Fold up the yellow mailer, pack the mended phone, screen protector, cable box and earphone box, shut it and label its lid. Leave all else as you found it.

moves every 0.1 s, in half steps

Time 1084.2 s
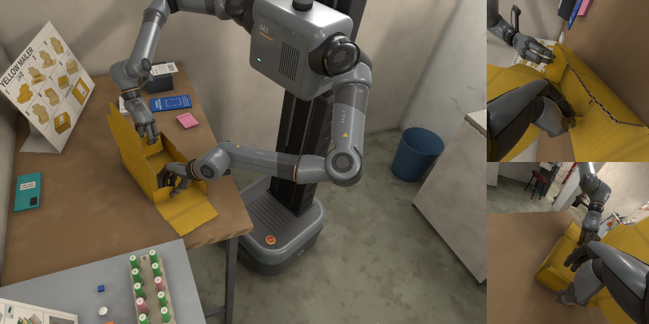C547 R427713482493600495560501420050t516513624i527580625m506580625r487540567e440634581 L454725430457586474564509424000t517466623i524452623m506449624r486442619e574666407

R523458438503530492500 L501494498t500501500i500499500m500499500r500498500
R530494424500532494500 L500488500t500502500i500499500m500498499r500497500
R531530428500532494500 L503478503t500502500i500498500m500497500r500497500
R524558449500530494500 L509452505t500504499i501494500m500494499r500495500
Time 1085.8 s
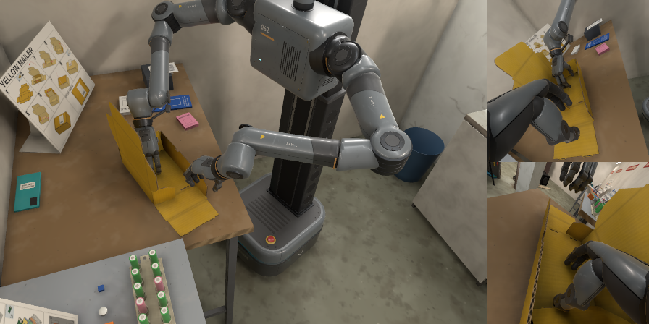C547 R435729463500600499523499403063t517505623i527585625m506585624r487540567e439649569 L486704422496600509582508443044t516484623i526423625m506423624r485422621e593643399

L517506489
Rt500507501
Rt500507501
Rt500508501
Rt500505500
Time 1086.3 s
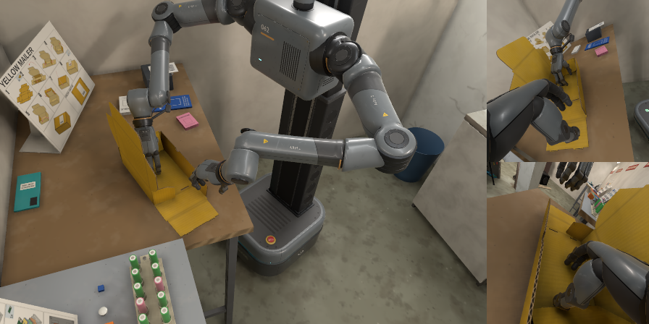C547 R435729463500600499523499403062t517506624i527585625m506585625r487540567e439649569 L489705421500599513583507445044t516484623i526423625m506423624r485422621e594642399

Rt500507500i500498500m500498500r500500499
Rt500510500i500496500m500495500r500500497 L492504497
Rt500511500 L491504497
Rt500510500m500496500r500500497
Rt500508500m500498500r500500497
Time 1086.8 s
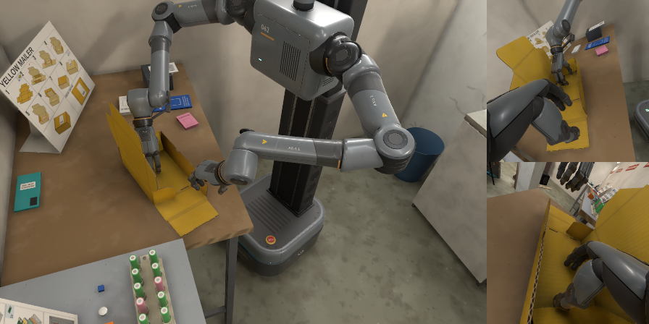C547 R435729463500600499523499403060t517506623i527582625m506584624r487541564e439649569 L488705420500599513583507445044t516484623i526423625m506423624r485422621e594642399

Rt500507500i500501500r500500497
Rt500506500m500499500
Rr500501499 Lt508496501i501493500m500498501
Lt534480497i502475497m500486503r499493501
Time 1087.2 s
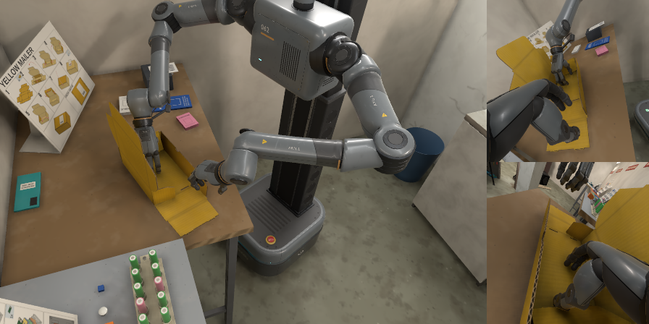C547 R435729463500600499523499403060t517506623i527582625m506584624r487541561e439649569 L488705420500599513583507445044t518483624i526422625m506422625r485422621e594642399

Rr500500501 Lt551459484i505453488m500460500r498473499
Lt544441467i506448476m500443488r496454491
Lt512436457i504462476m500444475r495450482
Lt488452466r496463478
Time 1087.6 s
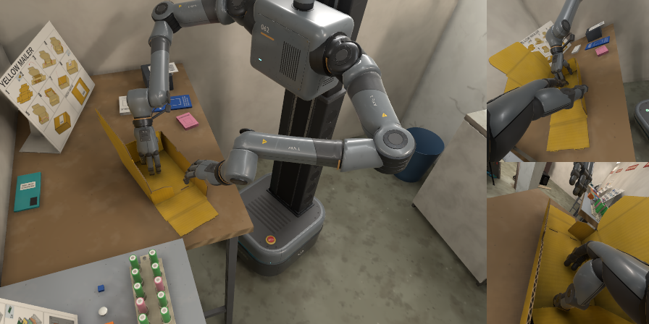C547 R435729463500600499523499403060t517506623i527582625m506584624r487541562e439649569 L488705420500599513583507445043t576423593i532365604m506363615r480376614e594642399

Lt490478483i501493493r498481485
Lt494494497i500500501m500499500r499493493
Lt496505507i499510509m500531519r501513510
Lt488511514i498517514m500586514r506560521
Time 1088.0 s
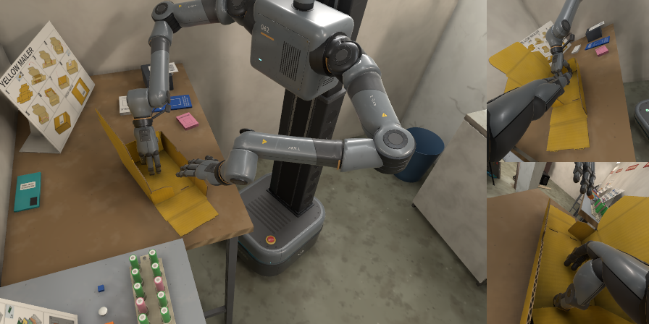C547 R435729463500600499523499403060t517506623i527582625m506584624r487541562e439649569 L488705420500599513583507445026t564402579i533362602m506357612r479361602e594642399

Lt479517515i497525518m500603471r509597492
Lt475515510i498518512m500570442r506583450
Lt482510504m500524450r502541442
Lt491510500
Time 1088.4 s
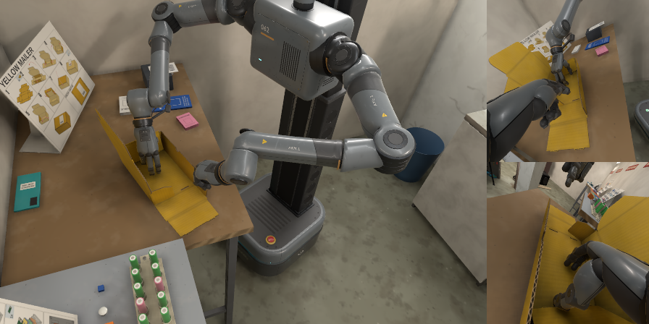C547 R435729463500600499523499403060t517506623i527582625m506584624r487541562e439649569 L488705420500599513583507445000t539413597i530385618m506459571r487463570e594642399

Lt497509498i500504502m500500494
Ri500502500 L496504499501500498500t498509494i500504502r500500497
Rt500505500r500500501 L518508504503494492500m500500499
Rm500500501 L547516510505486487500t499504500
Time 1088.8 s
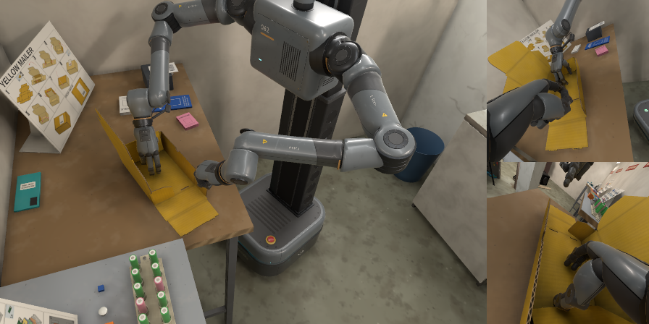C547 R435729463500600499523499403060t517506623i527582625m506584624r487541562e439649569 L490705421502599514585506447000t536421594i530389621m506459565r487462560e595642399

Rt500504500r500500502 L556528517506480483500
Rt500504501 L542542527506480481500
Ri500502500 L516554533505484485500
Rm500501500r500500501 L492560535504488489500
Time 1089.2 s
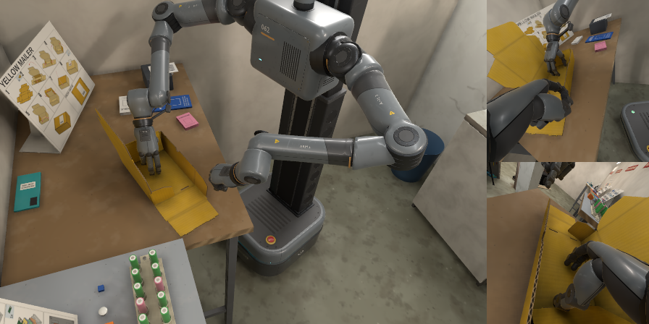C547 R435729463500600499523499403061t517506623i527583625m506584624r487541564e439649569 L499712426510598518591498458000t535423595i530390621m506460565r487463560e600642400

L474542514
Rt500504500r500500501 L461514485499498496500
L451496469
L445492471499500497500i500499499
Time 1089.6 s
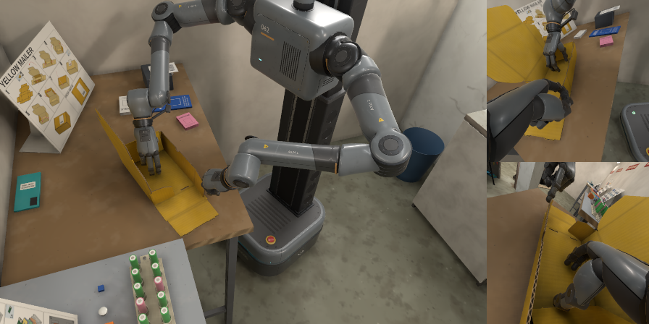C547 R435729463500600499523499403062t517506623i527584625m506584624r487541565e439649568 L493718426514597519592494462000t535423595i530390621m506460565r487463560e593647400

L441492482499500497500
L439492494497502497500i500499499e442506495
Re502506501 L442494508497502497500i500498499
L447496520499500497500
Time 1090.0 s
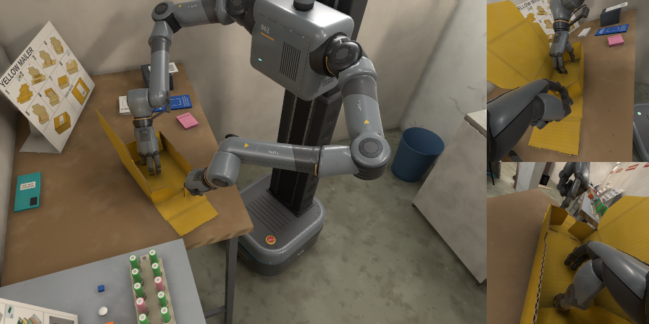C547 R435729463500600499523499403062t517506623i527584625m506584624r487541565e438649568 L481716425517597518592491461000t535423595i529392621m506460565r487463560e581649399

L454500529499500496500
L462500536
Rr500500501 L473502542499500497500
L483504543499500497500i500498499
